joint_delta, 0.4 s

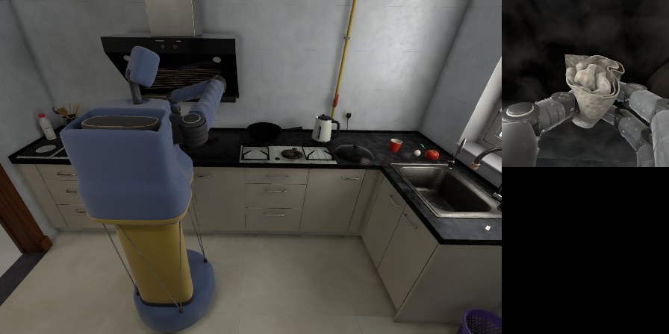R joints 100 9 -114 84 -67 4 76, 859 74 860, 15 0 -99, 0 100 0, 16, tips 0 -11 176, 15 31 177, -15 25 178. Torso joints 663. Base. Camera -1048 -523 1754, 85 0 -53, 1 -100 1

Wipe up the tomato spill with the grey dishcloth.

R496486503489498500503485t500506497i500497500m500492498 B500500500
